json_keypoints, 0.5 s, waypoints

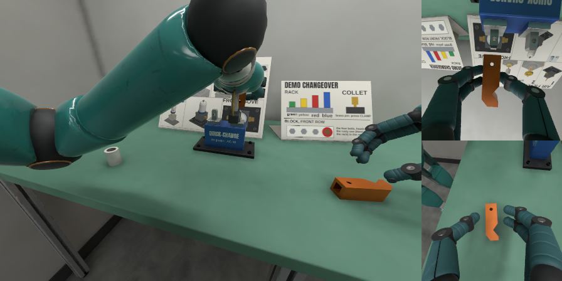R 509 -101 75, -28 59 -76, 91 42 0, 41, tips 0 -30 145, 12 28 146, -12 28 146. L 550 170 171, 91 23 -34, -25 97 0, 22, tips 0 19 145, 12 -20 146, -12 -20 146. Base. Head 30 26. Camera 188 46 216, 78 45 -43, 50 -87 0
{"right": {"points": [542.3, -172.3, 166.1, 481.2, -114.1, 75.3, 536.8, -88.0, 75.4], "thumb": [0.0, -30.1, 145.4], "index": [11.5, 28.5, 146.4], "middle": [-11.5, 28.5, 146.4]}, "left": {"points": [440.5, 142.4, 212.2, 544.6, 190.1, 170.9, 554.8, 149.8, 171.0], "thumb": [0.0, 18.8, 144.6], "index": [11.5, -19.9, 146.1], "middle": [-11.5, -19.9, 146.1]}, "base": [0.0, 0.0, 0.000], "head": [0.525, 0.449]}

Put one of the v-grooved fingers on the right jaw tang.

{"right": {"points": [542.3, -172.5, 166.3, 481.2, -114.4, 75.6, 537.0, -88.2, 75.7], "thumb": [0.0, -29.2, 144.7], "index": [11.5, 28.8, 146.5], "middle": [-11.5, 28.8, 146.5]}, "left": {"points": [442.4, 147.0, 198.5, 549.0, 185.7, 157.0, 555.1, 159.6, 157.1], "thumb": [0.0, -7.0, 131.7], "index": [11.5, 2.1, 137.2], "middle": [-11.5, 2.1, 137.2]}, "base": [0.1, 0.1, 0.000]}
